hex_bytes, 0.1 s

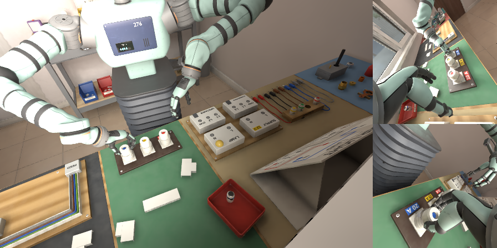R -274 523 442, -1 100 0, 76 0 65, 28, tips 11 18 104, 18 58 105, 3 60 105. L -56 433 540, 0 100 0, 60 1 80, 70, tips 13 2 105, 18 -81 105, 3 -80 106. Base. Camera 584, -6 69 72, 100 9 0

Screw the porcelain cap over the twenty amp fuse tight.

7FB7FD8048087FAA6AD52800800800800800800800800800800800800800800800222800800800800800800800800800800800800
